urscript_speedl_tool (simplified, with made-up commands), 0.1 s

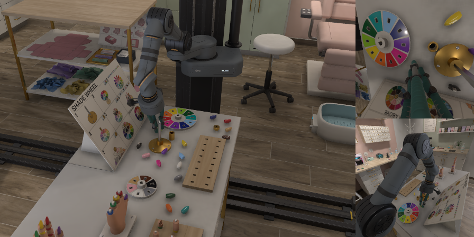R -76 960 1327, 13 95 28, 57 16 -81, 20. Base. Camera 985, 1 57 82, 100 -1 0

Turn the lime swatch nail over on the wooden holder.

speedl(in_tool([-0.005, -0.001, 0.004, 0.00, 0.00, 0.00]), a=5)
rq_move(255)
set_base([0.000, 0.000, 0.00])
